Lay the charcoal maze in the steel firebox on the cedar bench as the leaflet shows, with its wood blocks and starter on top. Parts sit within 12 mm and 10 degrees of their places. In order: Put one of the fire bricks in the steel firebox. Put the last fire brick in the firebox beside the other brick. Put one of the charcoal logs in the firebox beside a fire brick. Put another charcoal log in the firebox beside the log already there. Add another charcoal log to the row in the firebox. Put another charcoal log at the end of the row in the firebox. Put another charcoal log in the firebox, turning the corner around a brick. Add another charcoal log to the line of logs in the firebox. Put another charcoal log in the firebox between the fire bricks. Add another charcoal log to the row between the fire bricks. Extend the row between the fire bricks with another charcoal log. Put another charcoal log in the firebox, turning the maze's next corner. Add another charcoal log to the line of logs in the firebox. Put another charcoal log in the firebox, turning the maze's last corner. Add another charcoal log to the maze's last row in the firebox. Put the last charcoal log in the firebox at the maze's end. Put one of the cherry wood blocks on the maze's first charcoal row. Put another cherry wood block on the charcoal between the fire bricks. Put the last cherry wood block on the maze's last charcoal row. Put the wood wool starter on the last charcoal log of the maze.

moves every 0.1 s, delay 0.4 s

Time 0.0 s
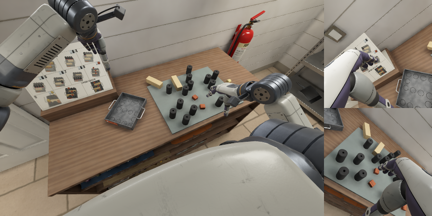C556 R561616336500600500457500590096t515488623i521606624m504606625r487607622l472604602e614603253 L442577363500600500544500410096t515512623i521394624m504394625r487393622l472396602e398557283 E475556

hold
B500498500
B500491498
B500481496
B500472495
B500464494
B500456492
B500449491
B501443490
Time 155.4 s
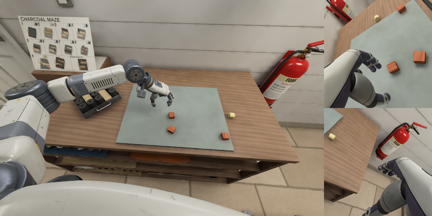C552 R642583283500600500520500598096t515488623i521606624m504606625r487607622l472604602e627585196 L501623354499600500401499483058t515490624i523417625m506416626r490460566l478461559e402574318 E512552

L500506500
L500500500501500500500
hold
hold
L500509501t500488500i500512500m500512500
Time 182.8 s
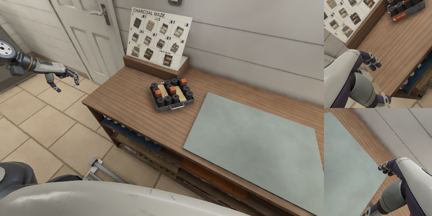C552 R642583283500600500520500598096t515488623i521606624m504606625r487607622l472604602e627585196 L387603365500600500426500433065t515494624i524413626m507413626r490460566l479461559e363550270 E512552

hold
hold
Ri501500500r500494501l500499500
Ri502500500m501500500r500467498l502482507
Rm502500500r502438474l505451500
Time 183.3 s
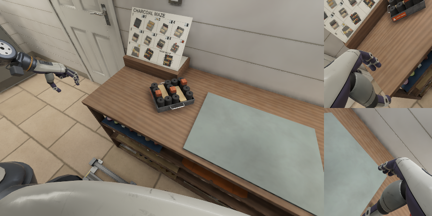C552 R642583283500600500520500598096t515488623i521606624m504606625r487607622l472604602e627585196 L387602365500600500426500433065t515494624i524413626m507413626r490460566l479461559e363550270 E512552

Ri502500500m502500500r502445453l507438474
Rr503469452l505456455
Rr501493472l503484459
Rr500499491l500499480
Rr500500498
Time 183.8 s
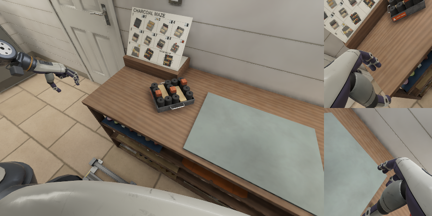C552 R642583283500600500520500598096t515488623i523605624m505606625r487555609l474568608e627585196 L387602365500600500426500433065t515494624i524413626m507413626r490460566l479461559e363550270 E512552

Rr500500498l501500498 E494499
Rl501501499 E471497
Rr500500498 E438493
Rr500500498 E406490
E387488
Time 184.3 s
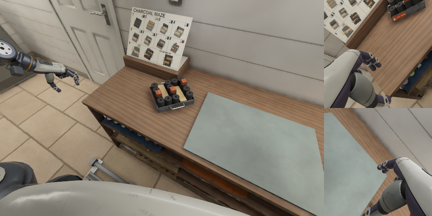C552 R642583283500600500520500598096t515488623i524605624m506606625r490539570l478538561e627585196 L387602365500600500426500433065t515494624i524413626m507413626r490460566l479461559e363550270 E512552

E387488
Rr500501499 E407490
E441494
hold
hold
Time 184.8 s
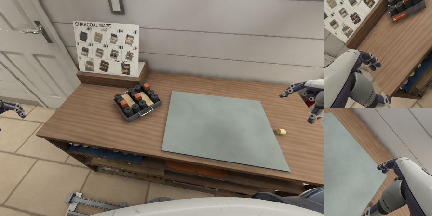C550 R611584333500600500481500598096t515488623i524605624m506606625r490539567l479539560e631586247 L345603311500600500458500409065t515494624i524413626m507413626r490460566l479461559e359551214 E489550

hold
hold
hold
hold
R503497502t500505501i500493501m500494500
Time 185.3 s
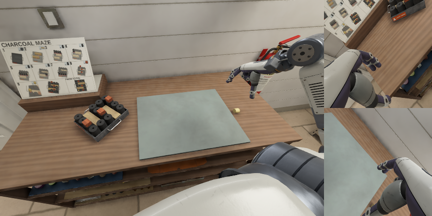C548 R581585359500600500456500590096t515488623i524605624m506606625r490540566l479539560e623587281 L330604267500600500483500401065t515494624i524413626m506413626r490460566l479461559e369551177 E474548

R507497505499501501500t500512501i500485501m500488500
R515511510497502506500t500512501i500486501m500488500
R523528514495504511500t500513500i500489500m500488500
R527539517494506515500t500510500i500496500m500489500
R527542517493506517500t500506500i500496500m500495500
R526542516493506517500t500502500i500501500m501500500
R526541516494507517500t500509500i500496500m500497500r500500499l500500499
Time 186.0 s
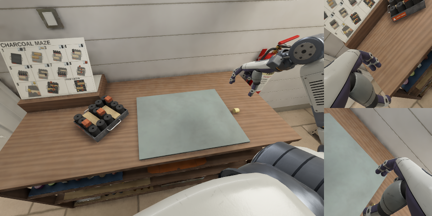C548 R585587361495600497457500590078t515500624i524591626m506594625r490540566l479539560e623587281 L330604267500600500483500401065t515494624i524413626m507413626r490460566l479461559e369551177 E474548

R526542516495507517500t500501500i500498500m500498500
R526542516495507518500t500509500i500496500m500495500l500500499
R525542515495507518500t500497500i500500499m500499500
R525542515495507518500i500501500
R525542515496507517500m500501500l500500501
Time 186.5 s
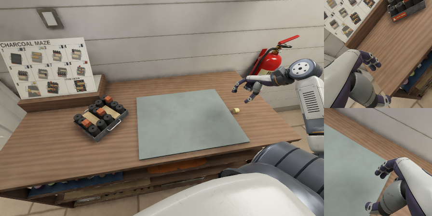C548 R597607369465593488467500595061t515511624i524586626m506586625r490540566l479539560e619595279 L330604267500600500483500401065t515494624i524413626m507413626r490460566l479461559e369551177 E474548

R524540514497506515500
R520534511498504510500
R515524509499502505500
R508513505
R503505502500501500500
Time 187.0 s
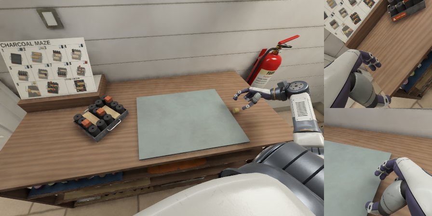C548 R608628377436576486478500598061t515509624i524585626m506584625r490540566l478539559e614599286 L329604267500600500483500401065t515494624i524413626m507413626r490460566l479461559e369551177 E474548

hold
hold
hold
hold
hold
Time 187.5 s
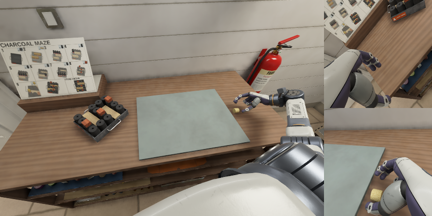C548 R613636380430571487481500598062t515509624i524586626m506585625r490540566l478539560e611598295 L330604267500600500483500401065t515494624i524413626m507413626r490460566l479461559e369551177 E474548

R501499500
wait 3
R500511500t500506500i500495500m500494500
R499521501t500512500i500489500m500488500
R499524501t500512500i500489500m500488500
R500518501t500511500i500488500m500488500
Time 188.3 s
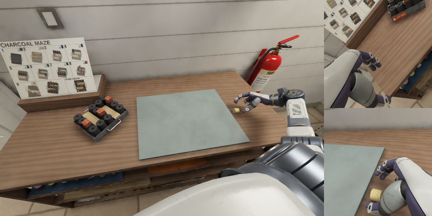C548 R613636380431571487481500598062t515509624i524586626m506585625r490540566l478539560e611598295 L329604267500600500483500401065t515494624i524413626m507413626r490460566l479461559e369551177 E474548

R500511500t500510500i500487500m500488500
Rt500510500i500488500m500495500
Rt500505500i500493500m500494500
Rt500503499i499498499m500497499l501500499
Rt501511497i499495498m500493497r500500498l501500498
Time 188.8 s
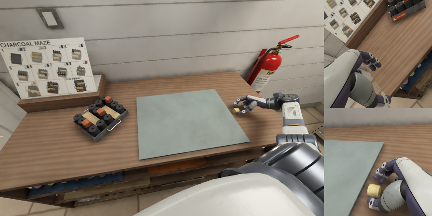C548 R613644381430571487481500598037t515521625i524573626m506571625r490540566l478539560e609599297 L329604267500600500483500401065t515494624i524413626m507413626r490460566l479461559e369551177 E474548

R500500500t502520493i498491496m499490495r500500497l501500497
R500493500t502521493r500500497
R500483500t502522493i499489497m499488496r500500497l501500497
R498467499t501521494r500500497
R495456499l500500498e513493484
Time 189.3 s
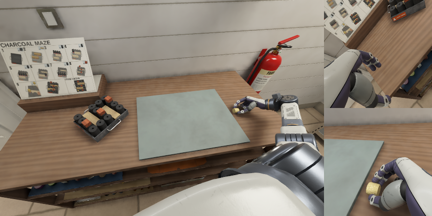C548 R613645381431571487481500598024t515526625i524564626m506565626r490540565l479539559e609599298 L329604267500600500483500401065t515494624i524413626m507413626r490460566l479461559e369551177 E474548

R487450498500499499500m500488495r500500497l500500498
R477449498500498498500
R464456497501495497500i498491497r500501497l500501498
R455467496501493495500
R447479495502490492500
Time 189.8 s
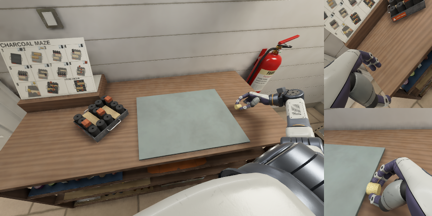C548 R612634380431571487481500598021t515527624i524562625m506564626r490540561l479540555e612598293 L329604267500600500483500401065t515494624i524413626m507413626r490460566l479461559e369551177 E474548

R443487494503488490500r500501499l500501498
R441494494504487489500
R440497494505487489500
R441499494505487489500r499502499
R441499494506487489500e501493511
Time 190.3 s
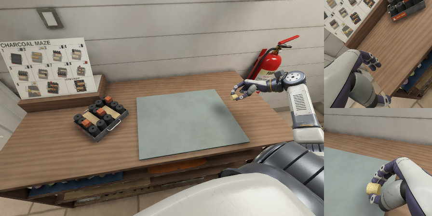C548 R594615378439577482472500596021t515527624i524562625m506564626r490541557l478541553e614598287 L329604267500600500483500401065t515494624i524413626m507413626r490460566l479461559e369551177 E474548

R440499494506486489500
R441499494507486490500
R442499494507487491500
R442499493508487491500
R442499493508487491500
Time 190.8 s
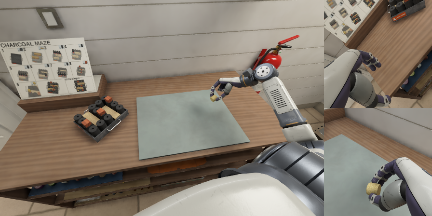C548 R565613375461589478451500587021t515527624i524562625m506564626r490543556l478541551e614597290 L329604267500600500483500401065t515494624i524413626m507413626r490460566l479461559e369551177 E474548

R440499493509486491500
R440499493510487492500
R440500493510487493500e463515530
R442500493510487493500e458517529
R441500492510486493500
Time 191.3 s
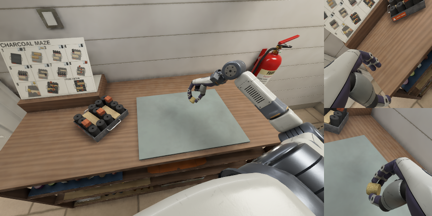C548 R536613371482597482432501573021t515527624i524562625m506564626r490543556l478541551e611592302 L329604267500600500483500401065t515494624i524413626m507413626r490460566l479461559e369551177 E474548

R441499492511486493500
R442499492511487494500
R442500492511487495500
R442500492512487495500
R442500492512486495500
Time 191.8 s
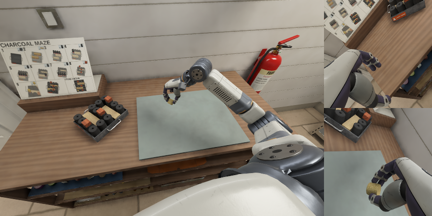C548 R507613368498600497417500555021t515527624i524562625m506564626r490543556l478541551e592597317 L329604267500600500483500401065t515494624i524413626m507413626r490460566l479461559e369551177 E474548

R443500491512486496500
R442501491512486497500
R443501491512487498500
R443501491513487498500
R443501491513487499500i498492497m500487494
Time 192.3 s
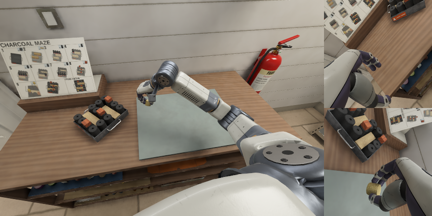C548 R478613365507598517406501534021t515527624i524562625m506564626r490543556l478541551e568601328 L329604267500600500483500401065t515494624i524413626m507413626r490460566l479461559e369551177 E474548

R443500492513486499500
R444500492513486500500
R444501492513486501500
R444502491513487501500
R445501492512487502500
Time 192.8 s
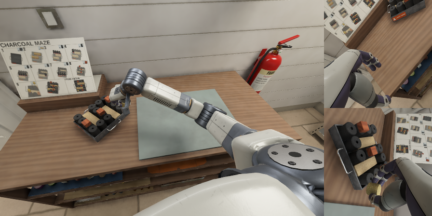C548 R449613361505592540401500511021t515527624i524562625m506564626r490543556l478541551e545600331 L329604267500600500483500401065t515494624i524413626m507413626r490460566l479461559e369551177 E474548

R444501492512487502500
R445502493511488503500
R444504493509490503500
R447511493506493502500e462485488
R452517494504495502500e465478492
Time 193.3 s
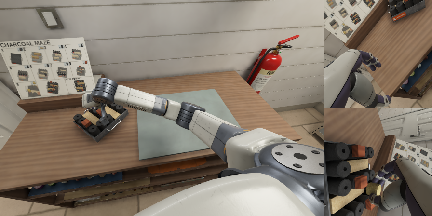C548 R420613357493581559401501488021t515527624i523562625m507564626r490543556l478541551e524597329 L329604267500600500483500401065t515494624i524413626m507413626r490460566l479461559e369551177 E474548

R468520497e477481496
R484520500e489489499
R496514501e498497500
hold
R501501500
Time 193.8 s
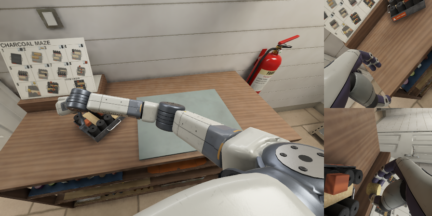C548 R392617354481571568404501473021t515527624i523562625m507564626r490543556l478541551e505590324 L330604267500600500483500401065t515494624i524413626m507413626r490460566l479461559e369551177 E474548

R501501500500500500500
Rt501522493i499493498
R500502500499500499500
R500506499497500497500e496494500
R499509498497500496500e495491501
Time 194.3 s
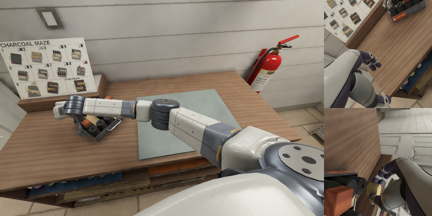C548 R388622353480571568404500472021t515527624i523562625m507564626r490543556l478541551e502587324 L329604267500600500483500401065t515494624i524413626m507413626r490460566l479461559e369551177 E474548

R499510499e496493501
R500509500e499497501
hold
hold
hold
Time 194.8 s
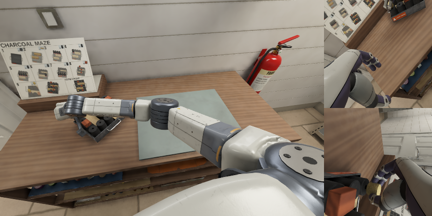C548 R388624353482573566404502472021t515527624i524563625m507564626r490543556l478541551e501585324 L329604267500600500483500401065t515494624i524413626m507413626r490460566l479461559e369551177 E474548

hold
Rt500511497i500496499m500493497
R500501500t501500500i500500501m500499500e500496502
Rt500498500i500502500m500502500e500493503
R500498501t500496500i500505500m500504500
R501491501t500491500i500512500m500512500r500499502l500499501e501486507
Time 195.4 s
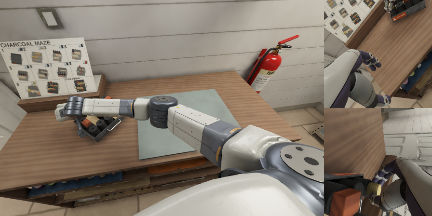C548 R388626353483573566404503472022t515527624i524563625m507564625r490543556l478541551e500584324 L329604267500600500483500401065t515494624i524413626m507413626r490460566l479461559e369551177 E474548

R501481500t500484500i500519500m500519500r501497503l501498505e501479510
R501467500t500488500i500515500m500514500r500498506l500499504e502469513
R503456500r500499504l500499503e503465514
R511450503t500499500l501499504e512466517
R520452506r500500502l501499504e520471519
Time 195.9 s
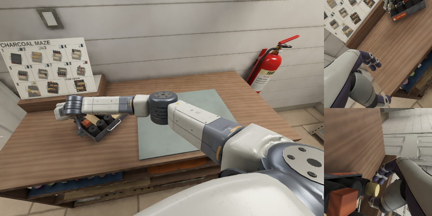C548 R388624353483573566404503472038t515520624i524571625m507573626r490542557l478541551e500580326 L330604267500600500483500401065t515494624i524413626m507413626r490460566l479461559e369551177 E474548

R530456508r500500502
R536460510r500500502
R538463510r500500502l500500501
R535466510r500500502
R528474508r500500502
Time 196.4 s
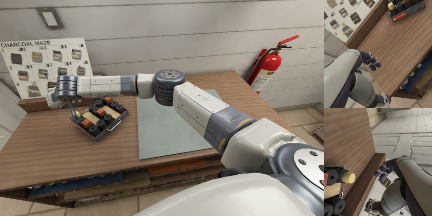C548 R394602354483573566404503472058t515510625i524583625m507583626r490540563l479539558e505565334 L330604267500600500483500401065t515494624i524413626m507413626r490460566l479461559e369551177 E474548

R520482505e518497506
R510490503
hold
hold
hold
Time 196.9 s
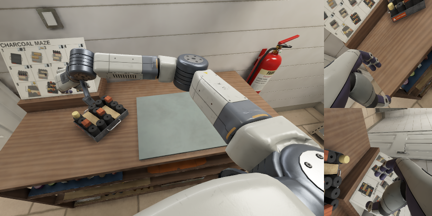C548 R410585359483573566404503472058t515510625i524583625m507583626r490540566l478539559e521557342 L329604267500600500483500401065t515494624i524413626m507413626r490460566l479461559e369551177 E474548

hold
hold
hold
hold
hold
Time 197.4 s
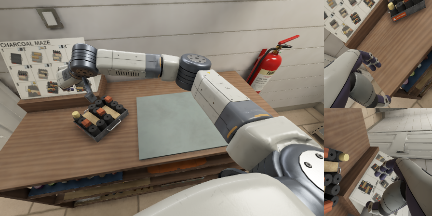C548 R412584359483574566404503472058t515510625i524583625m507583626r490540566l478539559e524557343 L329604267500600500483500401065t515494624i524413626m507413626r490460566l479461559e369551177 E474548

hold
hold
hold
hold
hold
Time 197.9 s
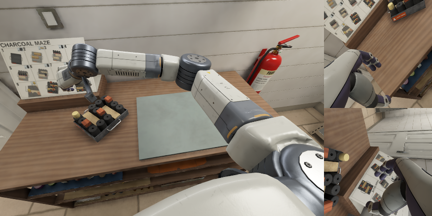C548 R412584359483574566404503472058t515510625i524583625m507583626r490540566l478539559e523557343 L329604267500600500483500401065t515494624i524413626m507413626r490460566l479461559e369551177 E474548

done
